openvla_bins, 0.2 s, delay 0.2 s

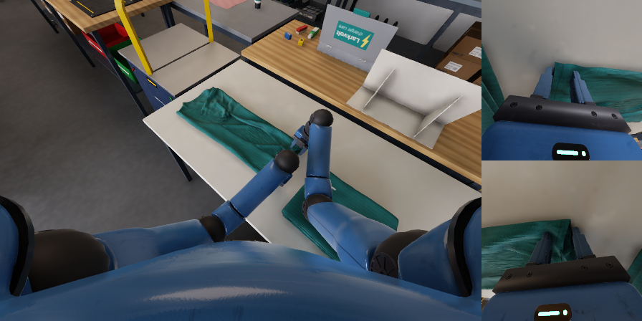R 268 -57 866, -10 41 91, 71 67 -22, 42. L 138 79 786, -3 34 94, -71 -67 22, 36. Base. Head 0 60. Camera 736, 0 -50 -86

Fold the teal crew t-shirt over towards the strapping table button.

128 128 128 130 127 129 98 128 127 128 131 126 129 84 128 128 128 128 128
